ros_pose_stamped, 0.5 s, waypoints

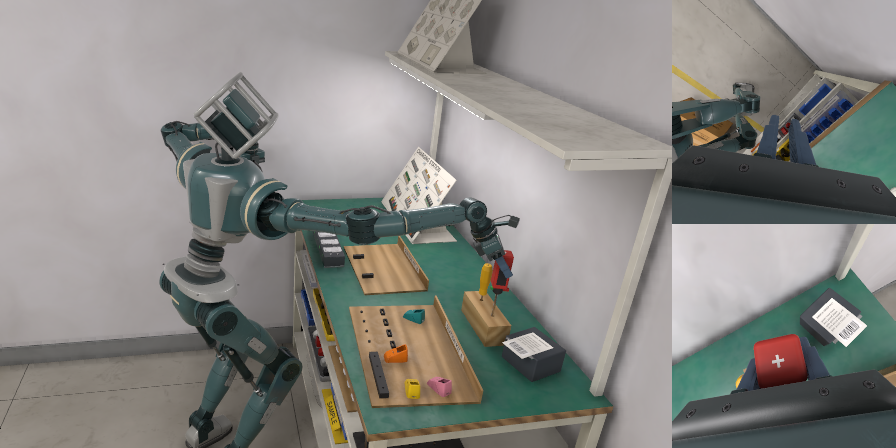R 472 -765 232, 41 -41 -82, -72 -69 -1, 42. L 318 329 181, 0 0 -100, 100 -3 0, 16. Base. Camera -826 -1495 997, 60 68 -42, 76 -64 5
right_pose: {position: {x: 0.4721, y: -0.7654, z: 0.2315}, orientation: {x: 0.877, y: -0.374, z: 0.280, w: 0.113}}
right_gripper: {position: 0.0418}
left_pose: {position: {x: 0.3183, y: 0.3292, z: 0.1809}, orientation: {x: 0.718, y: 0.696, z: -0.001, w: 0.001}}
left_gripper: {position: 0.0158}
base: {forward: 0.0000, left: 0.0000, turn_left: 0.000}

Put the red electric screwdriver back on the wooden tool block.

right_pose: {position: {x: 0.4707, y: -0.7649, z: 0.1866}, orientation: {x: 0.877, y: -0.374, z: 0.278, w: 0.113}}
right_gripper: {position: 0.0319}
left_pose: {position: {x: 0.3182, y: 0.3293, z: 0.1809}, orientation: {x: 0.718, y: 0.696, z: -0.001, w: 0.002}}
base: {forward: 0.0000, left: -0.0001, turn_left: 0.000}
